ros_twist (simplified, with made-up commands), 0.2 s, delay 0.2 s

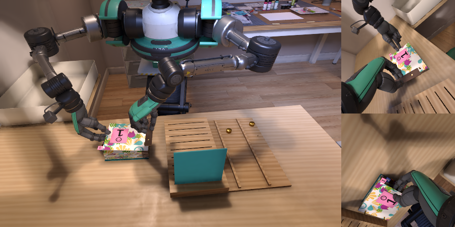R 513 -149 61, -12 79 -60, 1 -60 -80, 12, tips 14 34 124, 24 60 125, 6 62 125, -10 40 59, -22 40 53. L 516 7 109, -1 11 -99, -18 98 11, 6, tips 15 -34 124, 23 -53 125, 6 -57 126, -10 -42 56, -22 -42 51. Base. Camera 990 154 570, -76 -11 -64, -12 99 -3

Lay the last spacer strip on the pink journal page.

right_twist: {linear: {x: -0.020, y: -0.081, z: 0.072}, angular: {x: -0.22, y: -0.18, z: 0.12}}
right_gripper: {position: 0.012}
right_thumb: {thumb_x: 0.000, thumb_y: 0.000, thumb_z: 0.000}
right_index: {index_x: 0.000, index_y: 0.000, index_z: 0.000}
right_middle: {middle_x: 0.000, middle_y: -0.011, middle_z: -0.001}
right_ring: {ring_x: 0.000, ring_y: 0.000, ring_z: 0.006}
right_little: {little_x: 0.003, little_y: 0.004, little_z: 0.006}
left_twist: {linear: {x: -0.011, y: -0.020, z: -0.043}, angular: {x: -0.09, y: -0.03, z: 0.03}}
left_gripper: {position: 0.000}
left_thumb: {thumb_x: 0.000, thumb_y: 0.000, thumb_z: 0.000}
left_index: {index_x: 0.000, index_y: 0.000, index_z: 0.000}
left_middle: {middle_x: 0.000, middle_y: 0.000, middle_z: 0.000}
left_ring: {ring_x: 0.000, ring_y: 0.000, ring_z: 0.000}
left_little: {little_x: 0.000, little_y: 0.000, little_z: 0.000}
cmd_vel: {linear: {x: 0.000, y: 0.000}, angular: {z: 0.00}}
